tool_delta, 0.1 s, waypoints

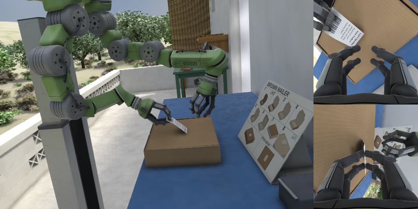R 8 396 1181, 85 52 -9, 52 -85 -6, 0, tips 18 -8 145, 18 3 143, -18 4 144, -18 -7 144. L 152 383 1175, -37 93 4, 79 29 54, 25, tips 18 21 146, 18 -20 147, -18 -20 147, -18 20 146. Base. Camera 544, -3 26 96, 99 12 0

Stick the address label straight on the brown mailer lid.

R500509502500500500501t500508496i500488493m500487494r500512495 L492498497499499465499t500500500i500500500m500500500r500501500 B500500500
